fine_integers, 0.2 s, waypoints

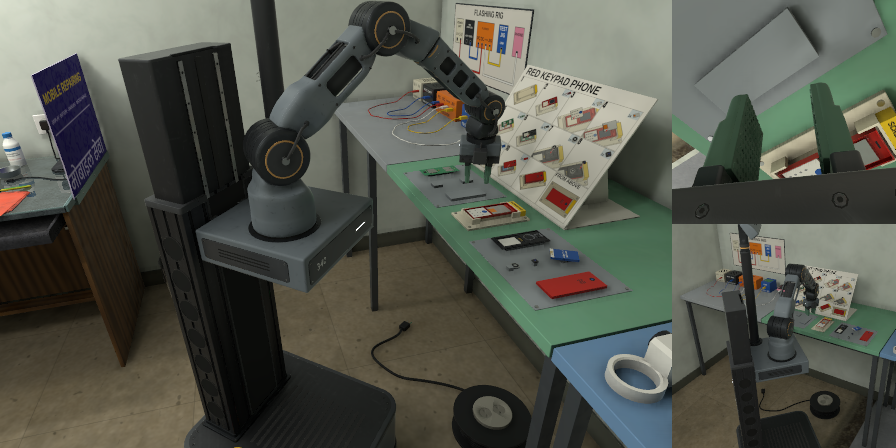R 363 431 64, -3 11 -99, 96 28 0, 36. Base. Camera 617 -696 540, -46 75 -48, 87 50 -6
36279,43055,6439,-18335,-24381,-1010,3635,0,0,0

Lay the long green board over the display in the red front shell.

28955,49253,6385,-4315,-32395,298,3635,46,0,3
